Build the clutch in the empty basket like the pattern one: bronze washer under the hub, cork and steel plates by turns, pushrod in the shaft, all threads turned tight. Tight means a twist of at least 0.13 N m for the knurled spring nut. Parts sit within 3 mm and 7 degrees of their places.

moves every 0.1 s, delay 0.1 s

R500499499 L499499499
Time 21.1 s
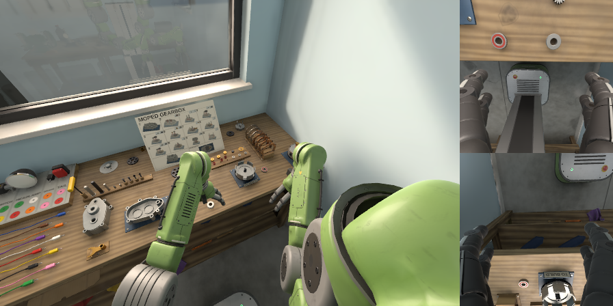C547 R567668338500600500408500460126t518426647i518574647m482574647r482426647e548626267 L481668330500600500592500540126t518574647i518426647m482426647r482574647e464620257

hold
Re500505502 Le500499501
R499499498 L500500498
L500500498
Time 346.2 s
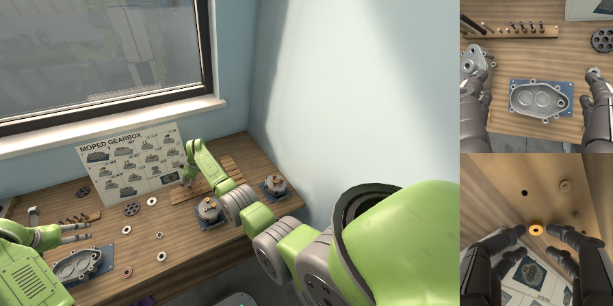C547 R454691376469595504487500401026t518479647i518521646m482521647r482478647e514624308 L368658297471591531590515542126t518574647i518426647m482426647r482574647e441627230

hold
Rt500503500i500498501m500497500r500503500
R501500499t500505500i500496501m500494500r500505500
R501500499500500501500t500505500
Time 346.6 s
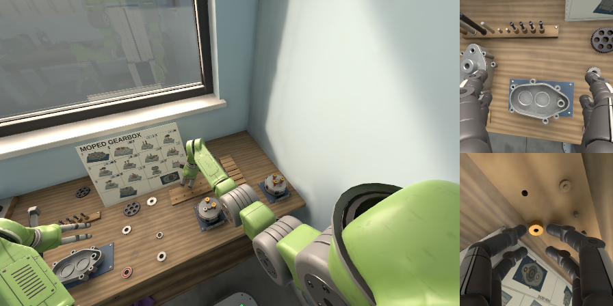C547 R454691376469595504487500401023t518482647i518521647m482519647r482481647e514624308 L368658297471591531590515542126t518574647i518426647m482426647r482574647e441627230

R501501499t500505500i500495500m500494500r500505500
R501501500500500500500i500494500r500505500
Rt500501500i500498500m500498500r500501500
Rt500506497i500490496m500491496r500508496
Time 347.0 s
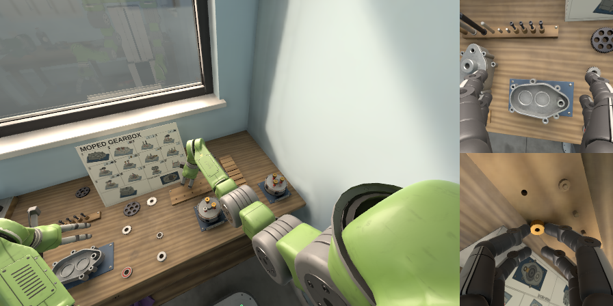C547 R454691376469595504487500401017t518485647i518518647m482514647r482485647e514625308 L367658297471591531590515542126t518574647i518426647m482426647r482574647e441627230

Rt500512495i500482492m500484492r500515493
R502500498500499500500t500512494i500481492m500484492r500515493
R503495496500495500500t500513495
R504489493500489501500t501511496i500485495m500494498r500506498
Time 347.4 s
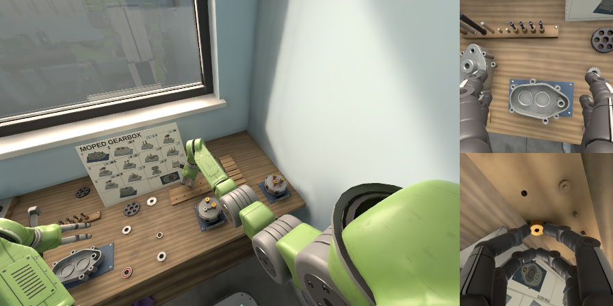C547 R454691376469595503488500401013t518487646i518516646m482505643r482493643e514625308 L368658297471591531590515542126t518574647i518426647m482426647r482574647e441627230

R508478485500475501500t501506498i500491497m500499500r500501500
R513469476500461500500t500505498i500492498m500501501r500499501
R517465469500450500500
R518464466500444500500t500506498i500491497m500499500r500501500
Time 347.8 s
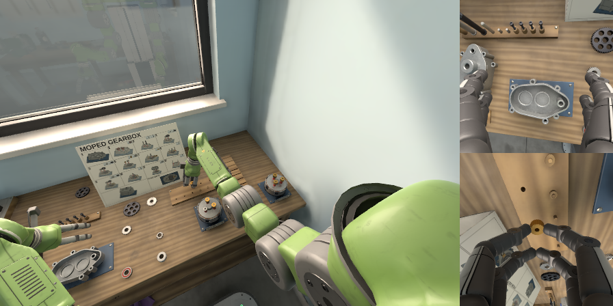C547 R458681368470595491530500405014t518486646i518517646m482506644r482492644e516624307 L368658297471591531590515542126t518574647i518426647m482426647r482574647e441627230

R519467466499441500500t500507497i500489496m500497499r500503499e496486501
R520472467499441499500i500488496m500496498e494483500 Le499503501
R521482468499441499500t500509497i500487496m500495498r500505498
R521490469499441499500i500486495m500495498r500505498
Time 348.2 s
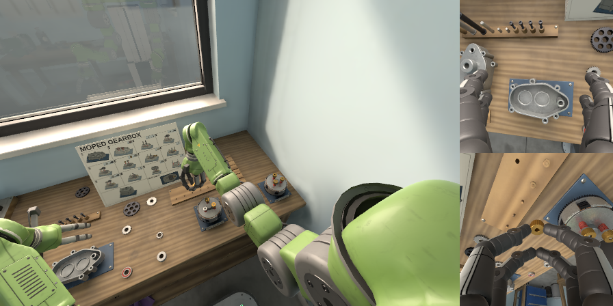C547 R466669354487595473591501459014t518486646i518517646m482506644r482492644e516620306 L368659297471591531590515542126t518574647i518426647m482426647r482574647e441628230

R522498468499441499500i500487495
R523498470499441499500t500508497i500488496m500497499r500504499
R523499472499441499500t500507497i500490496m500498499r500502499
R522499473499442499500t500506498i500491497m500499500r500501500e505493471
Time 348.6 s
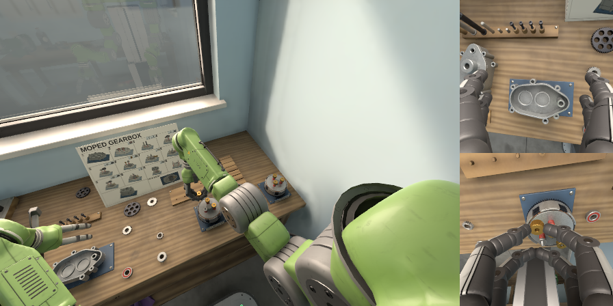C547 R476669342512595472591500541014t518487647i518516647m482506644r482493644e515609299 L368659297471591531590515542126t518574647i518426647m482426647r482574647e441628230

R520501476500446499500t500505498i500492497m500500501r500499500
R517502479500452499500i501492498
R511503486499467499500t500505498i501493498m500501500r500499500
R505503494499484499500i501494498
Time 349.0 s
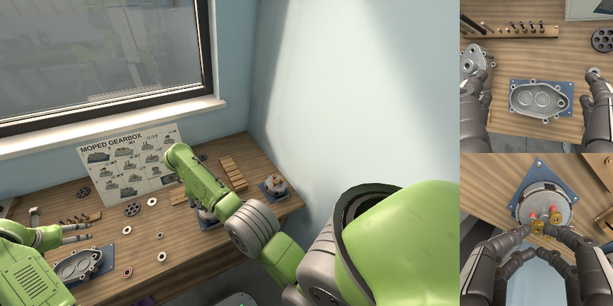C547 R483669333528595488540500592015t518486647i518517647m482506645r482491644e519608286 L368659297471591531590515542126t518574647i518426647m482426647r482574647e441628230

Rt500504499i501494498m500502500r500499501
Ri501494498m500501500
R501500499i501494498
Rt500504498i501494498
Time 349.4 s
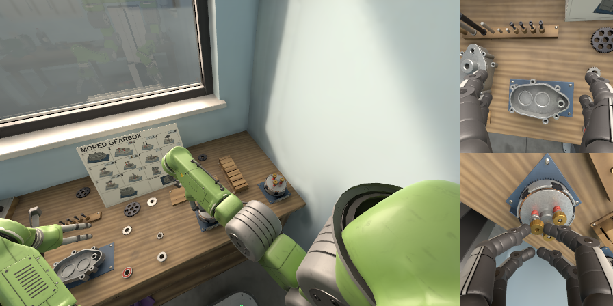C547 R484670333530595490533500594015t518486647i518517647m482508645r482490645e519606284 L367659297471591531590515542126t518574647i518426647m482426647r482574647e441628230

hold
R502499498i501495499m500501501r500499500
R502500498i501494498r500500499
R502502498i501494498
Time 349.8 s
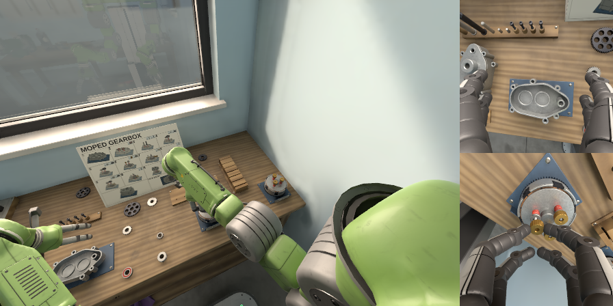C547 R484670332530595490533500594015t518486647i518517647m482508645r482490645e519606284 L367659297471591531590515542126t518574647i518426647m482426647r482574647e441628230

R502504497i501494498m500499500
R503505497500501500500i501494498m500499499
R502505498
R501504499
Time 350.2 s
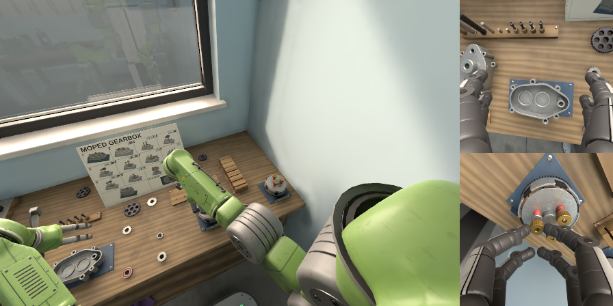C547 R485672331530595489534500594015t518486647i518517647m482508645r482490644e520607283 L368659297471591531590515542126t518574647i518426647m482426647r482574647e441628230

R501502499
hold
hold
R501500498500512500500i501494498r500500501e500509504 Le499499501
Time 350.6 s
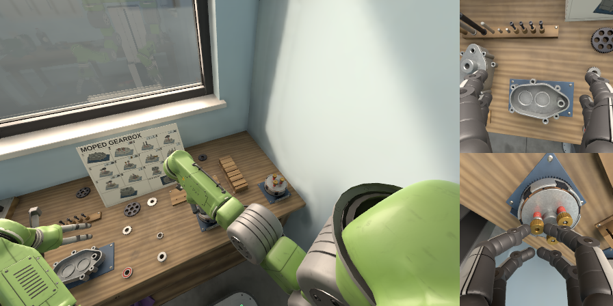C547 R485673331530595489534500594015t518486647i518517647m482508645r482490644e520608283 L368659297471591531590515542126t518574647i518426647m482426647r482574647e441628230

R500500497500527500500i501494498
R499499496500542500500i501494498
R498499496500553500500i501494498
R497500496500559500500i501494498e510514505 Le499499501
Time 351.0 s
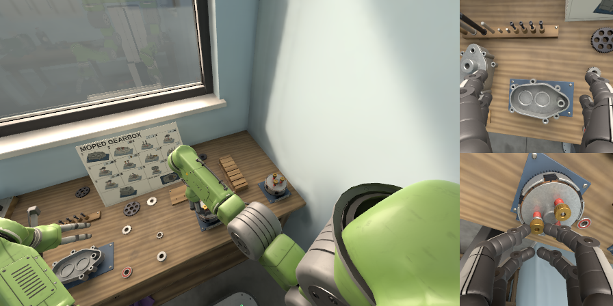C547 R484672330522595477572500570015t518486647i518517647m482508645r482490645e520610285 L368658297471591531590515542126t518574647i518426647m482426647r482574647e441627230

R497500497500560500500t500505498i501493498m500499500r500501499
R496499498500560500500t500506498i501492498m500498500r500502499e516516495
R496500499500560500500t500507497i502492497m500497499r500503498
R496500500500560500500t500509497i502491497m500496499r500504499
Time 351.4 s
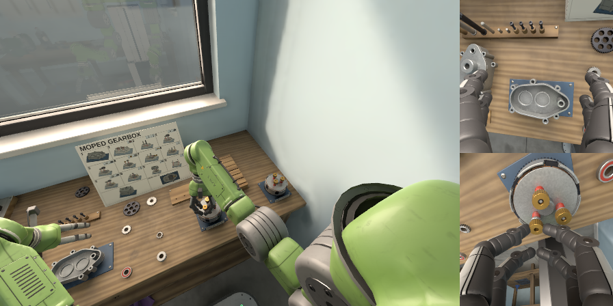C547 R481671329497595469600500490015t518485647i518516647m482507645r482491644e526616285 L368658297471591531590515542126t518574647i518426647m482426647r482574647e441626230

R496500501500560500500i502490496m500497498
R497500502500560500500i502491497r500503499
R498500503500560500500t500507497i502493497m500499499r500501499
R499500504500560500500i502493498
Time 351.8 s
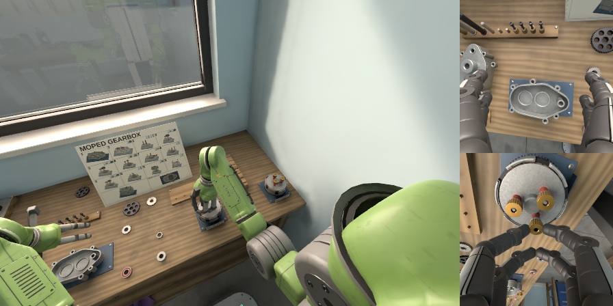C547 R478671330474595482556500417014t518485647i518515646m482506644r482492644e532631279 L367658297471591531590515542126t518574647i518426647m482426647r482574647e441626230

R500500504500560500500i502494498m500499500
R501500504500560500500i502493497
R502500504500560500500t500509497i502491497m500497499r500503499
R503500504500560500500i502491497m500496498r500504499
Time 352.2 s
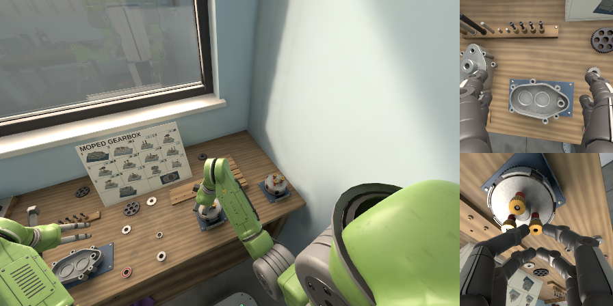C547 R477671334470595508473500404014t518485647i518515646m482506644r482492644e537641271 L367658297471591531590515542126t518574647i518426647m482426647r482574647e441626230

R504500504500560500500i502491497
R505500503500560500500i502492497r500503499e495499498
R505500502500560499500i502492497m500498499r500502499e490495501
R506500501500560499500t501507498i501493498m500499500r500501500e485495506
